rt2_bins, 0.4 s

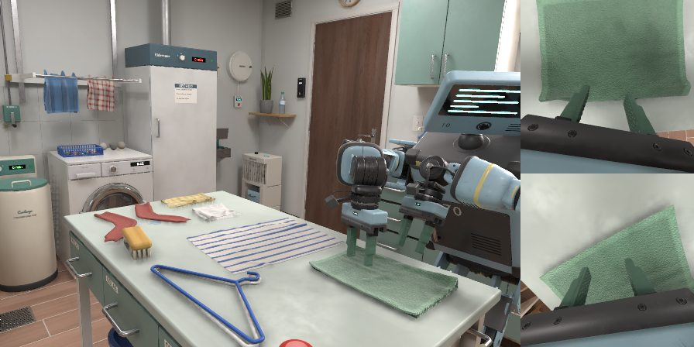R 649 -24 935, 6 4 -100, -28 -96 -5, 55. L 477 14 934, 40 -4 -92, -28 -96 -8, 55. Base. Camera 1388 460 1300, -64 -74 -20, -76 65 3

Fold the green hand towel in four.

0 136 141 114 120 129 171 129 135 113 113 116 122 171 127 128 128 128
